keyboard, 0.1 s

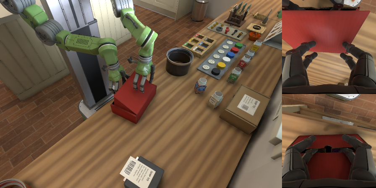R -107 658 580, 17 98 -9, 49 0 87, 68, tips 18 -42 146, 18 42 147, -18 42 147, -18 -42 147. L 13 601 561, -3 100 -8, 48 9 87, 69, tips 18 43 146, 18 -42 146, -18 -42 147, -18 42 146. Base. Camera 727, 0 77 64, 100 0 0

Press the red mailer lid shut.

R> a2 f1 k1 l2 middle 0 0 -1 L> f5 x1
